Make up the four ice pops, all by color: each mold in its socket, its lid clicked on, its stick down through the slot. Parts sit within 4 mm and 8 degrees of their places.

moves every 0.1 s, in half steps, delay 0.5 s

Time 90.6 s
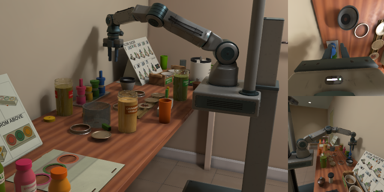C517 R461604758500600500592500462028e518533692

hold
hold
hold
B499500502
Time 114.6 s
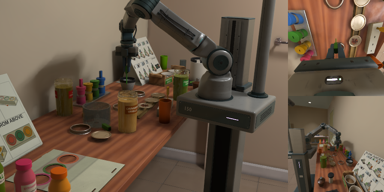C517 R479608703500600500595499470011e503519622

R410494543
R427502537
R448510526499502503500
R473510513
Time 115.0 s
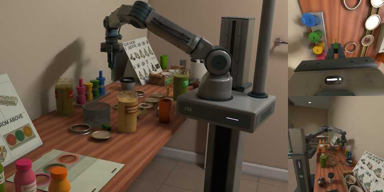C517 R458605712501600500595499468011e498530633

R490506503
hold
hold
hold
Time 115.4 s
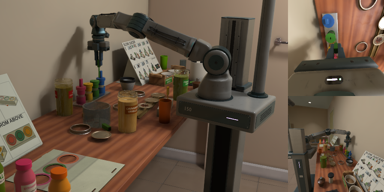C517 R441605721501600500594499466011e497544651

hold
hold
R503500501
R503498501
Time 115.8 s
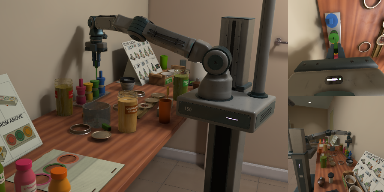C517 R439606721500600500594500465011e497548656

R502498499
hold
hold
hold
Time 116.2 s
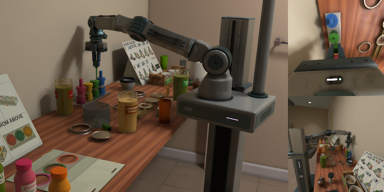C517 R439606721500600500594500465011e497547656

R489502505
R482506509
R486514507
R496514502
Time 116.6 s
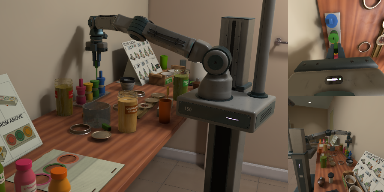C517 R439606721500600500594500465011e497547655

R499516498
R500518500
R500514500
hold
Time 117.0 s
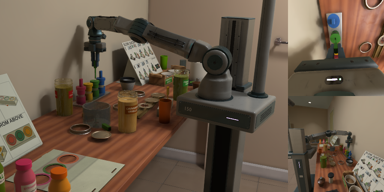C517 R437607723500600500594500465011e498550659

hold
hold
R500522500
R500544500
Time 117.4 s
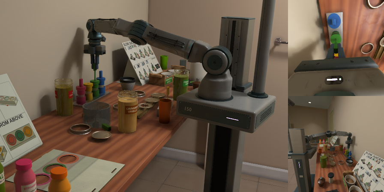C517 R437610723500600500594500465011e498552659

R500556500
R500554500
R502544499
R500528500
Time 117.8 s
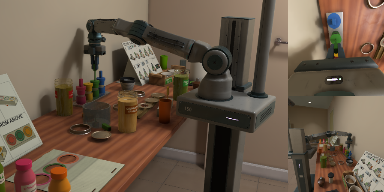C517 R437611723500600500594500465011e498552659

R500512500e496512496
hold
hold
hold
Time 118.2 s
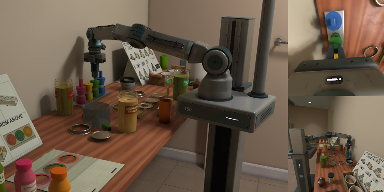C517 R437621723500600500594500465011e496556658

R501506502500500500517
hold
hold
hold
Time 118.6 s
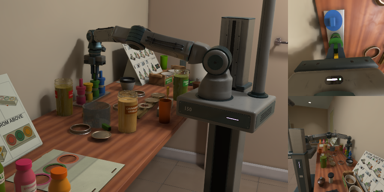C517 R437624722500600500594500466011e495558657

R500492500
R500460500
R506430499502500499508
R533436490
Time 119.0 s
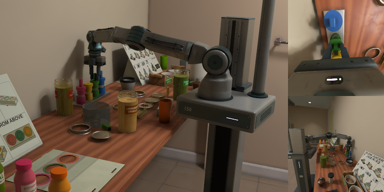C517 R437625723500600500594500466028e495558658

R561466479500498500500
R581486469
R594494464500496500500e500432420
R603500464499496498500e505442426
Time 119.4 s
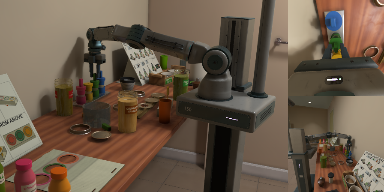C517 R437620723500600500594500466031e496557658

R603504464499496498500
R601506465499496498500
R601506465
R603506464501496497500
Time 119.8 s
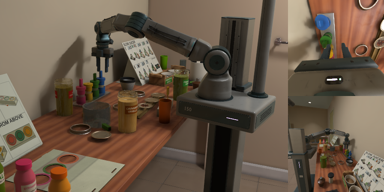C517 R448613719499600500594501466036e495542645

R603506464e524454463
R601506465500496500500e525458470
R601506465500496500500
R601506465
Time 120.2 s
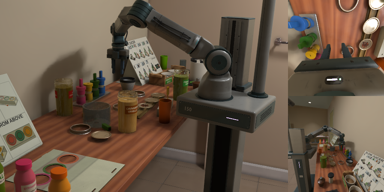C517 R469613711499600500595501469036e498530632

R601506465499498498500
R601508465499496498500e532464493
R599510466e533466495
R598512464499496498500e534466501
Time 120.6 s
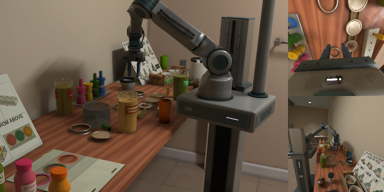C517 R493615702499600500596501472036e504519624

R598514467e533468508
R582516472500498500500e527476513
R559520479500498500500e517486516
R534516488e507494514
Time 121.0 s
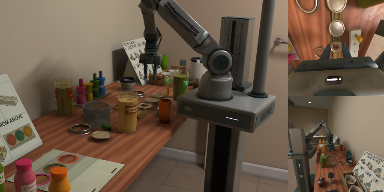C517 R515617695500600500597500474036e511510622

Re501498506
hold
R500500500
hold
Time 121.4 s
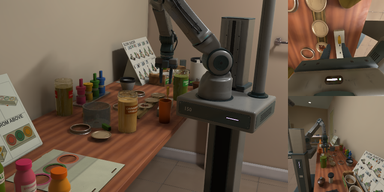C517 R534620688499600500597501476036e518503623

R498510505
R496522513
R496542513
R496560506
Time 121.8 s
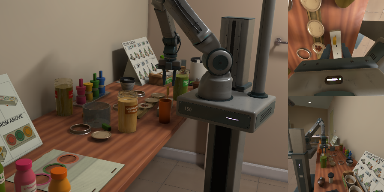C517 R537621687500600500597500477036e519502625

R500550500
hold
R502502499
hold
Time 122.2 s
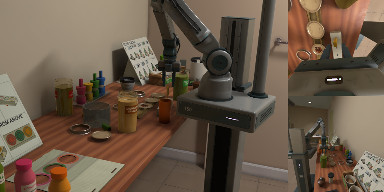C517 R536624688500600500597500477036e518504628

R500500500500500500464
hold
hold
hold
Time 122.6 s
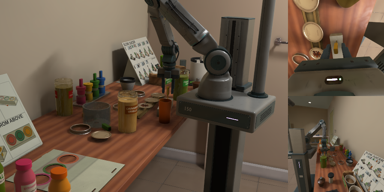C517 R536633689500600500597500477036e514508634

hold
R500484500
R500464500
R500448500
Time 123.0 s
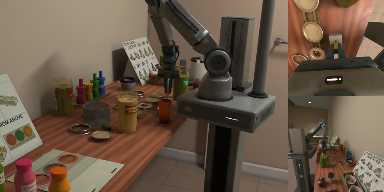C517 R536633689500600500597500477011e514508634

R498438501
R473442504e509486451
R437452509500502500500e488506450
R410466512
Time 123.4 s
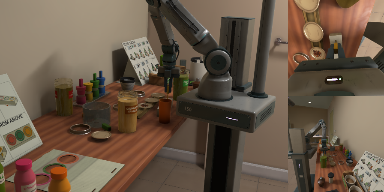C517 R536630689500600500597500477011e515508634

R399476512500504500500
R397480513500504500500
R394482512500504500500
R393484513500504500500
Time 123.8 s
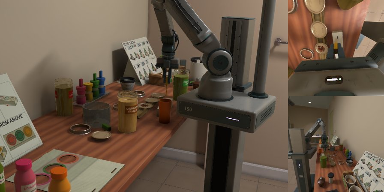C517 R532618690499600500597500476011e519502625

R395484514501504502500e466536495
R395484514501504502500e467538501
R395486514e470538506
R395486514501504502500e471538514
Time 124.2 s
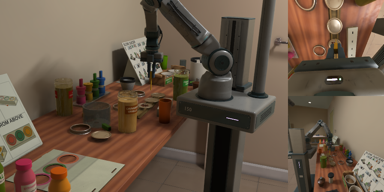C517 R514613692500600500597500474011e514507618

R395486514e473538518
R395484514500504500500e472542525
R395486514498504501500e473544531
R395488514499504503500
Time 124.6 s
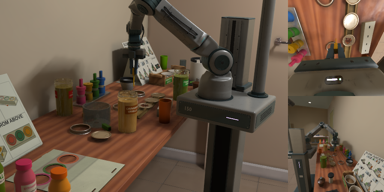C517 R488609696501600500596499471011e506515616

R395488514
R395490514501504502500
R396492516
R412500512
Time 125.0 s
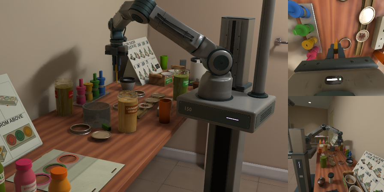C517 R466606699501600500595499468011e500524620

R436508510499502503500
R462510505
R486508503
hold
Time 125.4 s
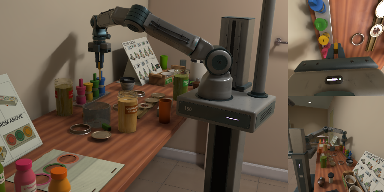C517 R443604702501600500594499466011e495534630

hold
R500500500
hold
hold
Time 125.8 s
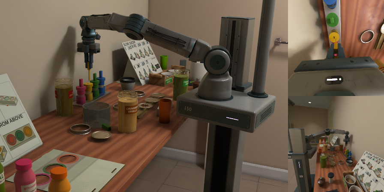C517 R431605704500600500594500465011e493544641

R497502504
R492506506
R492510506
R496512502
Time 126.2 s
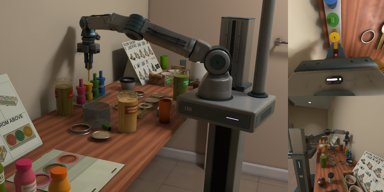C517 R431605704500600500594500465011e493544642

R500514500
R500518500
R500516500
hold
